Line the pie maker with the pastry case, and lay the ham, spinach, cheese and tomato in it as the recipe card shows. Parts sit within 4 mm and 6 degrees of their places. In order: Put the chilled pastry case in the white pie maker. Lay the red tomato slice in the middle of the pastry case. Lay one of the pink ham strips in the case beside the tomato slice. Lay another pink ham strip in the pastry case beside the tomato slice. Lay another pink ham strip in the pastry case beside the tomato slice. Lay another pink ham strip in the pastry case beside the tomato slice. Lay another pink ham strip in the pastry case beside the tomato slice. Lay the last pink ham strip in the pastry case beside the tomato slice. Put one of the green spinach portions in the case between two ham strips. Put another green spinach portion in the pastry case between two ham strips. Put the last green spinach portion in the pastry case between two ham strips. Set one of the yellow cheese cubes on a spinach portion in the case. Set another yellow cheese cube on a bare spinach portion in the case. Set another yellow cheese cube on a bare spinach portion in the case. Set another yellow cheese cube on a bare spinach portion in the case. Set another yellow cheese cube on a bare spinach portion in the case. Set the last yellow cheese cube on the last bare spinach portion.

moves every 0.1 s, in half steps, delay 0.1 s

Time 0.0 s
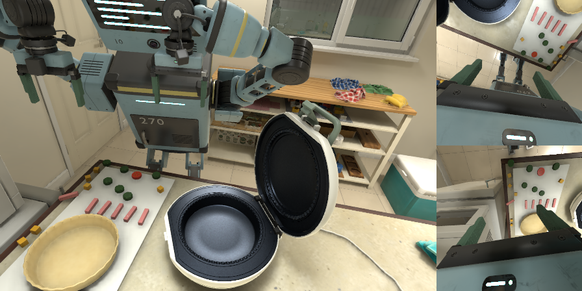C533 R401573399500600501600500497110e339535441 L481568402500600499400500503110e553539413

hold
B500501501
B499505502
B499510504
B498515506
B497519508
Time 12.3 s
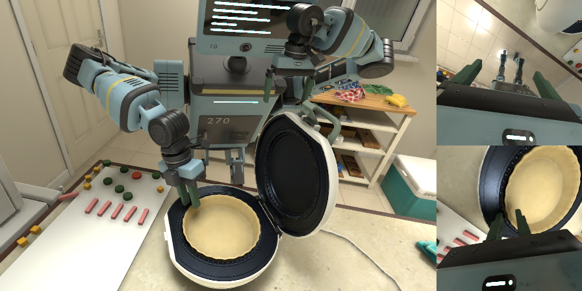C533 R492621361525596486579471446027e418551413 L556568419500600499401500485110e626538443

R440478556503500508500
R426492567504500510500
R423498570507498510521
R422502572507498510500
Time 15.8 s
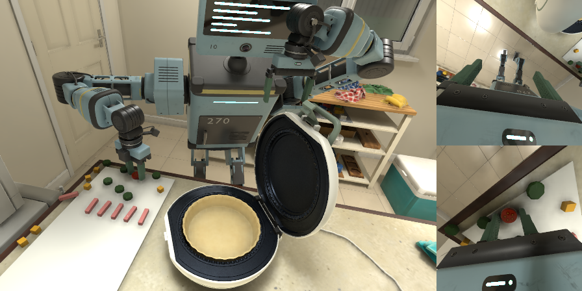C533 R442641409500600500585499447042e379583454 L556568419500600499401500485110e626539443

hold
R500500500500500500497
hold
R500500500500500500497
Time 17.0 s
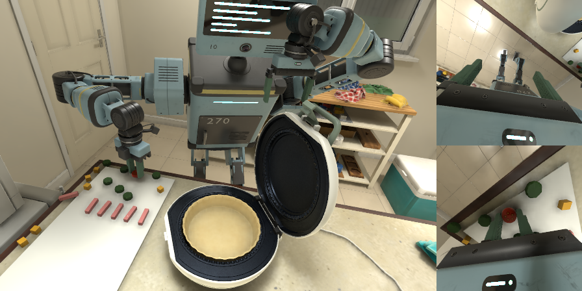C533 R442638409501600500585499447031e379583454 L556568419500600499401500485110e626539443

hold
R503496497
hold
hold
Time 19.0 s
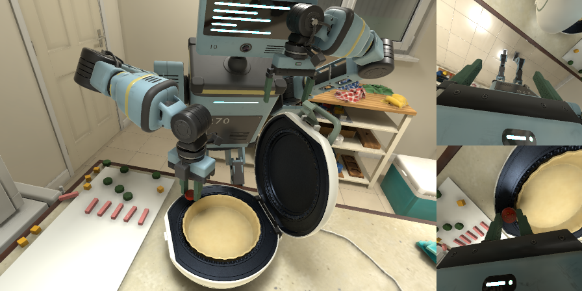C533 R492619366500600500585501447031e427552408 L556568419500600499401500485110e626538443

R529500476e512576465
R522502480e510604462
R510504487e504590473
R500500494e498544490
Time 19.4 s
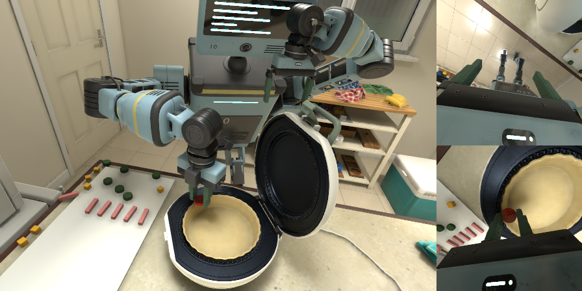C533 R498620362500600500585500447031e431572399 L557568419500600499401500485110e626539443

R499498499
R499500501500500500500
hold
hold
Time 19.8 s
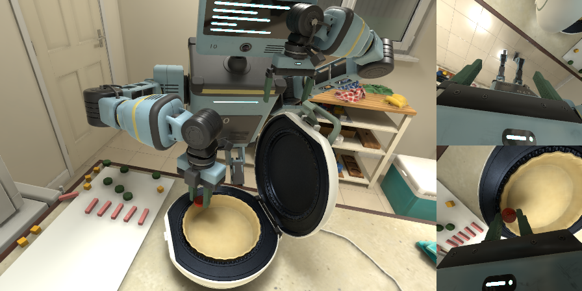C533 R498619362500600500584500446031e431573399 L556568419500600499401500485110e626538443

hold
R500500500
R496500499 B499500501
R489500497500502500500 B498501505
R480500497500504500500 B497501509
R480500497500504500500 B497501511
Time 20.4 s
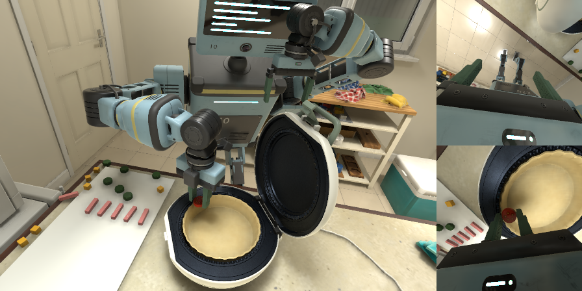C533 R497619361500600500584500446031e431573399 L557568420500600499401500485110e626538444

R486500497 B497501508
R493500499500502500500
R496500499 B500500501
R496500499 B500500502
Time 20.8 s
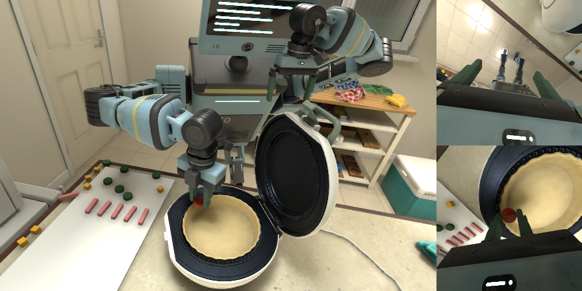C533 R498619362500600500585500447031e431573399 L559568422500600499402500482110e628538447

R493500496500502500500 B499500503
R490500499 B498500504
R487498499500502500500 B498500506
R484500499500504500500 B497501507
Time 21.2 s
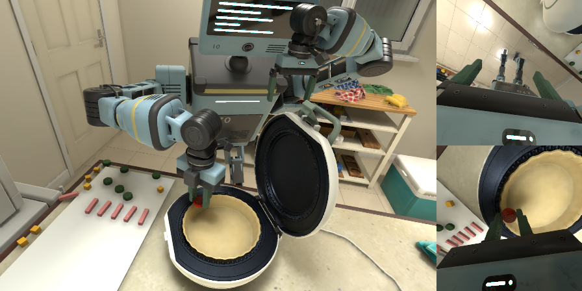C533 R497619361500600500584500446031e431573399 L560568423500600499402500482110e628538449

R482500496500504500500 B497501508
R482500496500504500500e484508504 B497501509
R479500496500504500500 B497501511
R474502495500504500500 B496501512
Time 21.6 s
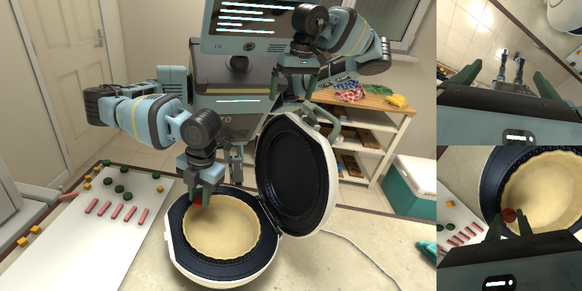C533 R497619362500600500584500446031e431573399 L562568425500600499402500479110e630539453

R474500495500504500500 B495501513
R473498496500506500500 B495501513
R470498496500506500500 B495501514
R467500493500506500500 B495502515
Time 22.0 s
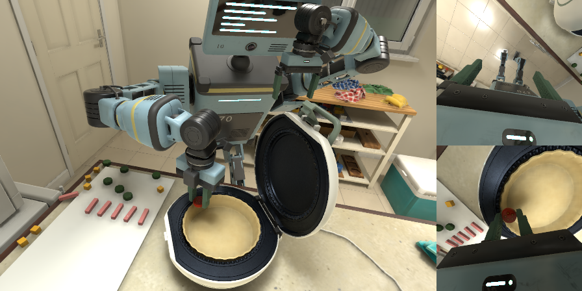C533 R497619362500600500584500446031e431573400 L565568429500600499403500476110e632539459

R467502493500506500500 B495502516
R467500493500506500500e479508507 B494502516
R465498493500508500500 B494501516
R462500493500508500500 B494501517
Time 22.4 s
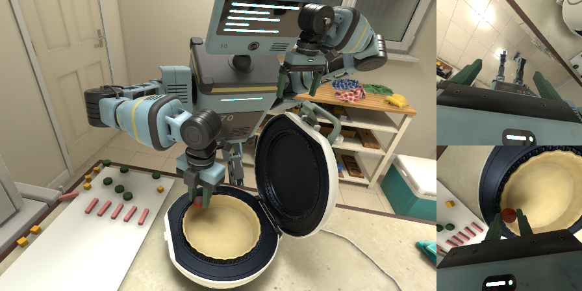C533 R497619361500600500584500446031e431574400 L569568433500600499404500471110e634539467

R462500493500506500500 B494501518
R465500493500506500500 B494502518
R465500493500508500500 B494502518
R462500493500508500500 B494502518
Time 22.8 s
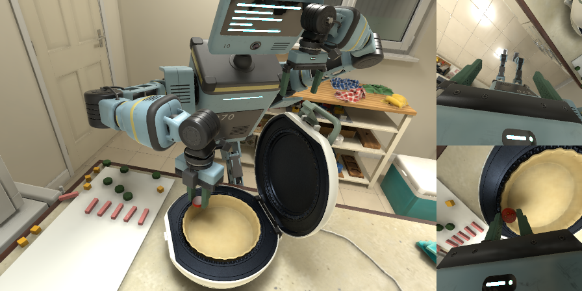C533 R497619361500600500584500446031e431574400 L573568439500600499406500465110e636539478

R462500493500508500500e477508509 B493502518
R462500493500508500500 B493502517
R463500495500506500500 B494501517
R465500493500506500500 B494501517
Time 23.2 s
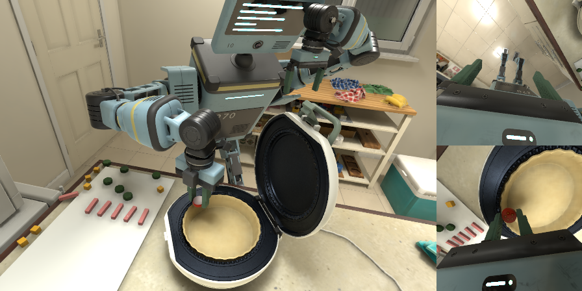C533 R497619362501600500584500446031e431576401 L576568445500600499408500461110e637539485

R463500492500508500500 B494502517
R465500493499508501500 B494502517
R466500495499506501500 B495501516
R469500495500506500500 B495501515
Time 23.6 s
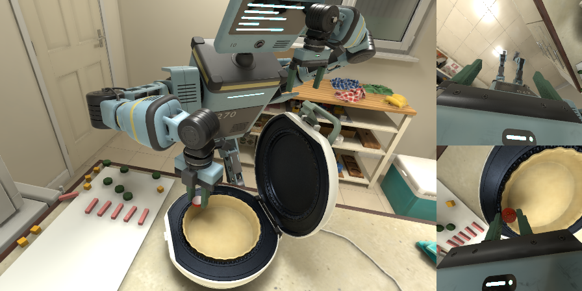C533 R497619362500600500584499446031e432576402 L579568450500600499410500456110e638539493

R469500492500506500500 B495502515
R472500495500506500500e483512506 B495502514
R473500496500506500500e483510509 B495501513
R474502495 B496501512
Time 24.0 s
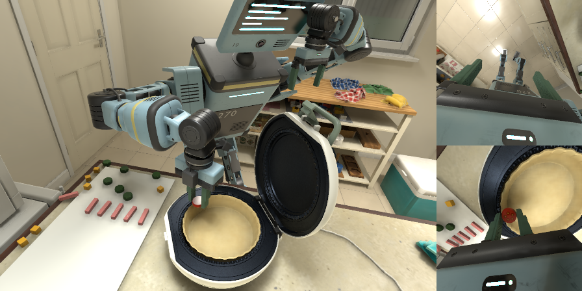C533 R497619361500600500584499446031e432577402 L582568455500600499412500452110e639538501

R474500495500504500500 B496501511
R479500496500504500500 B496501510
R483500497501504501500 B497501509
R484500499 B497501508
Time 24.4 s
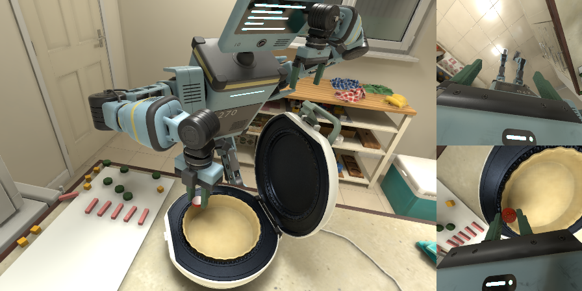C533 R496619361500600500584499446031e432577403 L583568459500600499414500449110e639539507

R486500497500502500500 B498500507
R489500497500502500500 B498500506
R491500497500502500500 B499500504
R493500499500502500500 B499501503
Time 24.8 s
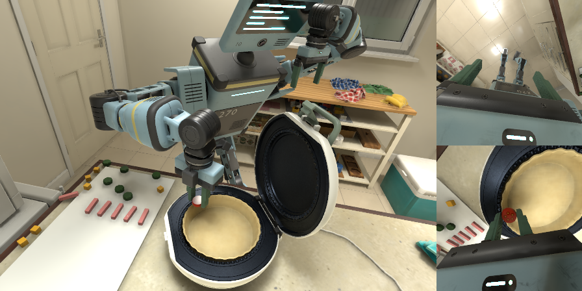C533 R497619362500600500584500446031e433577403 L584568462500600499415500447110e639539511

hold
hold
hold
R517500486
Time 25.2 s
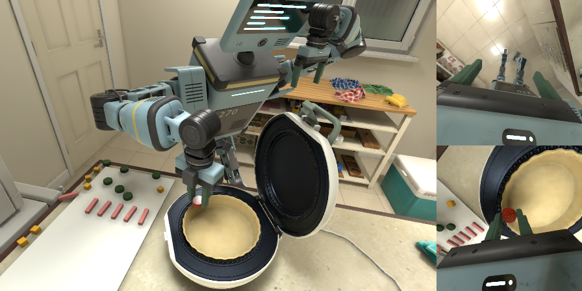C533 R497619362500600500584500446031e433577403 L585568463500600499415500447110e639539512

R538500470e542480483
R555500458
R560500453
R550502460
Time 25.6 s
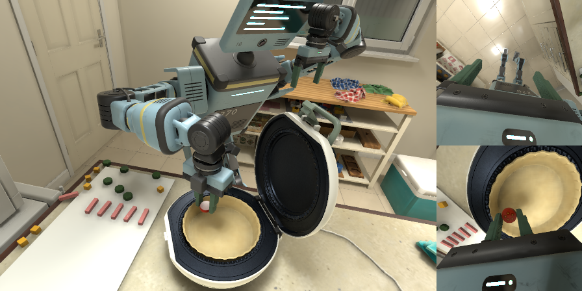C533 R503619356500600500584500446031e441574400 L585568463500600499415500447110e639539512

R536500469e548482488
R518500484
R506498494
hold
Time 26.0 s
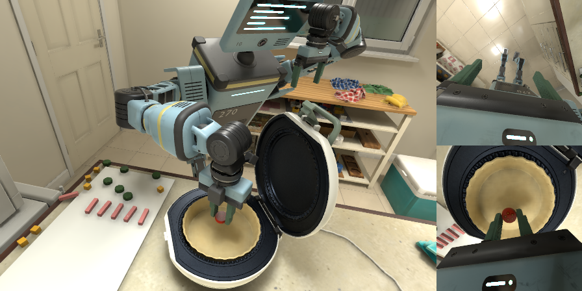C533 R512619349500600500584500446031e452571397 L585568462500600499415500447110e639538512

hold
hold
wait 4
R499520501
R499538501
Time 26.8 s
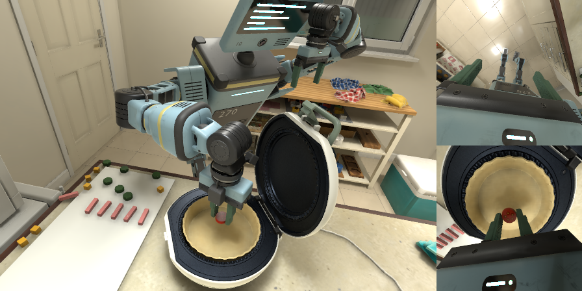C533 R512619349500600500584500446031e452571397 L585568463500600499415500447110e639538512

R500544500
R501536499
R500528500
R499522501
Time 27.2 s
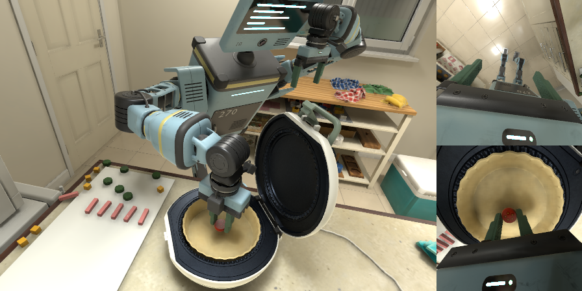C533 R512628349500600500584500446031e451574396 L585568462500600499415500447110e639538512

R500514500
R500508500
hold
hold
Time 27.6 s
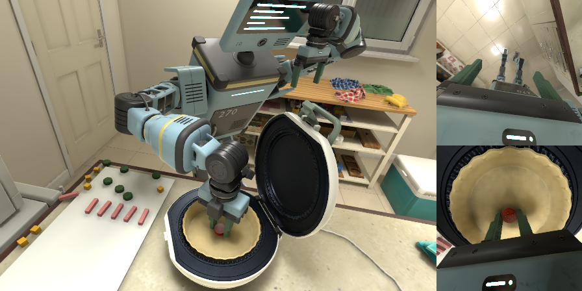C533 R512631349500600500584500446031e451575396 L585568463500600499415500447110e639538512

R500500500500500500511
hold
hold
hold
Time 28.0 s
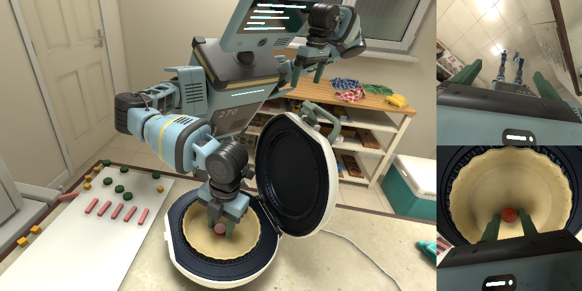C533 R512631349500600500584500446042e451575396 L585568463500600499415500447110e639538512

R500496500
R497472500
R492446503500498500500
R459444513500494500500e461490515
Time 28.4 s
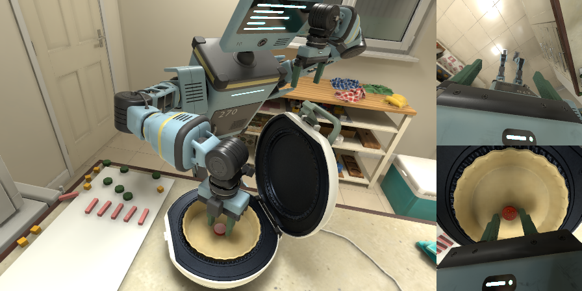C533 R511627349500600500584500446042e450574396 L585568462500600499415500447110e639538512

R422460522500490500500
R398480527500482500500
R394494531500476500500
R393500532500474500500
